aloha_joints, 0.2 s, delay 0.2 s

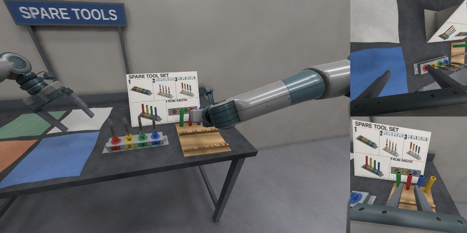R joints 124 45 -123 136 -142 73 -74, 649 -223 125, 85 -2 -52, -2 -100 0, 38. L joints 116 45 -113 72 -49 82 -157, 691 307 130, 0 -42 -91, 1 -91 42, 128. Torso joints 552. Base. Head -11 31. Camera 143 -18 450, 83 -17 -53, -20 -98 0
[2.023, 0.790, -1.972, 1.261, -0.851, 1.426, -2.741, 1.00, 2.159, 0.791, -2.154, 2.372, -2.470, 1.276, -1.293, 0.30, 0.552, 0.000, 0.000, 0.000, -0.201, 0.550]

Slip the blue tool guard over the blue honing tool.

[2.022, 0.789, -1.972, 1.259, -0.851, 1.427, -2.742, 1.00, 2.123, 0.903, -2.166, 2.246, -2.488, 1.142, -1.445, 0.30, 0.552, 0.000, 0.000, 0.000, -0.201, 0.550]
